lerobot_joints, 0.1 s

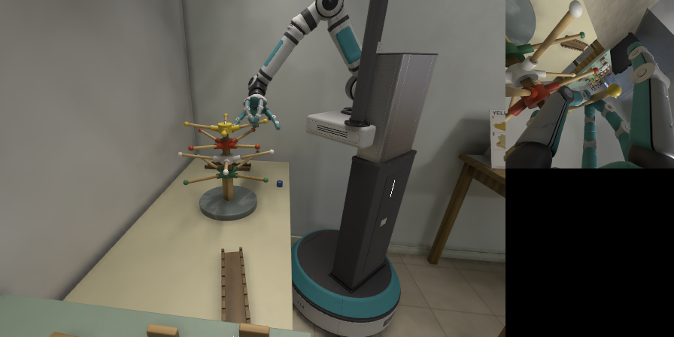R joints -47 24 120 71 71 -135, 190 475 356, -69 56 -45, -28 37 89, 6, tips 0 -11 145, 89 -29 145, 7 9 145, -6 9 146, -92 -30 145. Torso joints 700. Base. Camera -560 1008 576, 75 -52 -41, -57 -82 0
{"j1.pos": -47.5, "j2.pos": 23.9, "j3.pos": 119.9, "j4.pos": 71.0, "j5.pos": 70.6, "j6.pos": -135.1, "grip.pos": 4, "thumb_x.pos": 0.0, "thumb_y.pos": -11.2, "thumb_z.pos": 145.3, "index_x.pos": 88.6, "index_y.pos": -29.1, "index_z.pos": 145.4, "middle_x.pos": 6.7, "middle_y.pos": 9.1, "middle_z.pos": 145.4, "ring_x.pos": -6.2, "ring_y.pos": 9.1, "ring_z.pos": 145.5, "little_x.pos": -91.5, "little_y.pos": -29.6, "little_z.pos": 144.5, "t1.pos": 700.2, "forward.pos": 0.0, "left.pos": 0.0, "turn_left.pos": 0.0}

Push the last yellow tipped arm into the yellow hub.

{"j1.pos": -47.6, "j2.pos": 25.1, "j3.pos": 118.2, "j4.pos": 71.0, "j5.pos": 70.6, "j6.pos": -134.7, "grip.pos": 12, "thumb_x.pos": 0.0, "thumb_y.pos": 18.1, "thumb_z.pos": 121.2, "index_x.pos": 88.5, "index_y.pos": -29.2, "index_z.pos": 145.5, "middle_x.pos": -5.6, "middle_y.pos": -15.5, "middle_z.pos": 125.4, "ring_x.pos": 5.8, "ring_y.pos": -16.7, "ring_z.pos": 123.7, "little_x.pos": -91.2, "little_y.pos": -29.5, "little_z.pos": 144.7, "t1.pos": 700.2, "forward.pos": 0.0, "left.pos": 0.1, "turn_left.pos": 0.0}
